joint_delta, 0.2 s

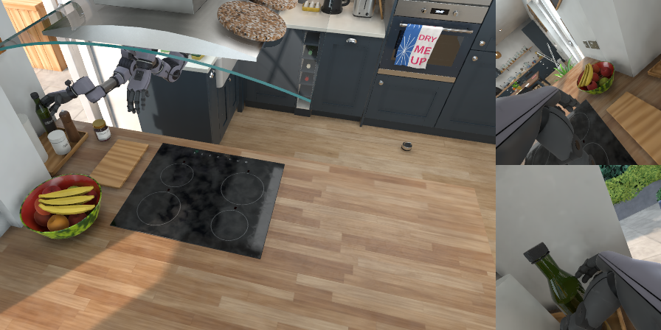R joints 12 6 83 -52 -49 138, 620 -416 160, 90 -6 -43, -6 -100 0, 70, tips 15 5 125, 24 89 125, 5 89 125, -15 90 122, -37 90 109. L joints 48 -19 95 -20 -105 -2, 615 155 347, 0 0 -100, -100 0 0, 96, tips 15 12 123, 26 -105 124, 5 -106 125, -16 -106 122, -40 -102 103. Torso joints 690. Base. Camera 1614 1001 1192, -67 -25 -70, -35 94 0

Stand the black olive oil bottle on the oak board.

R521500464492511513501t500500500i500500500m500500500r500501500l500500500 L500500500501499500500 B500500500
